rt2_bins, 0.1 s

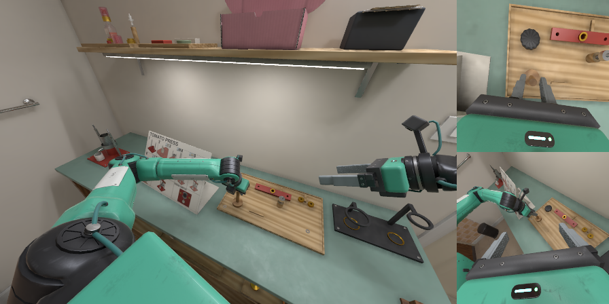R 510 -16 385, 13 81 -58, 91 -33 -25, 110. L 536 273 103, 37 3 -93, 6 -100 -1, 30. Base. Camera 128 50 656, 67 45 -58, 56 -83 0

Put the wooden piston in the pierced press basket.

0 128 128 128 128 128 128 0 128 128 127 128 128 128 185 128 128 128
